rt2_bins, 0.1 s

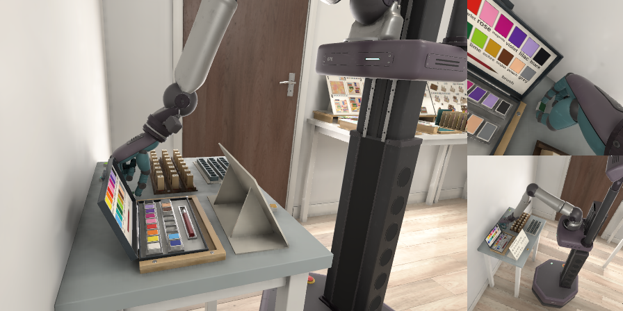R 633 -138 23, 0 0 -100, 97 -24 0, 6, tips 15 32 124, 15 64 125, 6 43 72, -10 41 64, -21 39 57. Base. Camera 774 505 300, -52 -81 -28, -85 53 5

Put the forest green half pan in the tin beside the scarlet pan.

0 120 140 134 130 126 127 245 128 128 128 128 128 128 128 128 128 128 128 128 128 128 128 128 128 128
